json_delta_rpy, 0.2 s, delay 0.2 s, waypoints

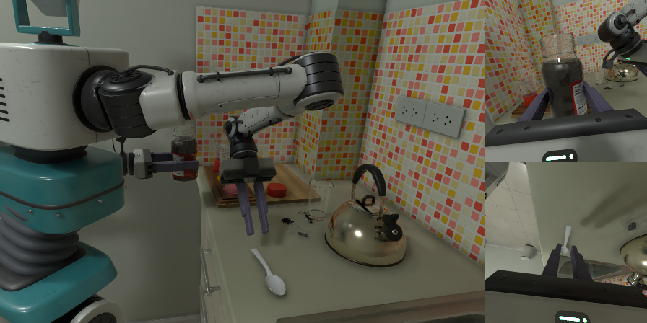R 252 -391 66, -46 -48 -74, 72 -69 0, 24. L 404 -86 128, 74 -67 0, -67 -74 -1, 76. Base. Camera -332 -654 437, 84 45 -32, 48 -87 5

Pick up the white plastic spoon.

{"right": {"position": {"x": 0.4, "y": 0.1, "z": -19.7}, "rotation": {"roll": 0.1, "pitch": -0.2, "yaw": 0.0}}, "left": {"position": {"x": -0.9, "y": 0.1, "z": 0.8}, "rotation": {"roll": -0.1, "pitch": -0.1, "yaw": -0.1}, "grip": 0.52}, "base": {"forward": 0.2, "left": 0.0, "turn_left": 0.0}}
